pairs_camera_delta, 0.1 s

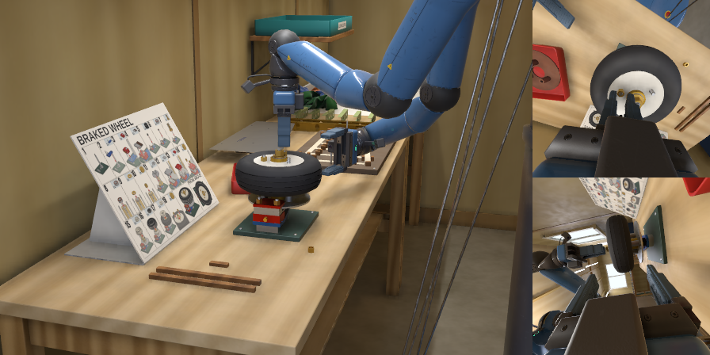R 159 -60 1756, -59 22 -77, 1 96 27, 88. L 43 -89 1606, 0 96 27, -5 27 -96, 18. Camera 556, -1 -96 -28

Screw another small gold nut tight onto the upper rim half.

R: position x=+0 y=+0 z=+0 | L: position x=+0 y=+0 z=+0 rotation rx=-0.1 ry=-25.5 rz=-7.3
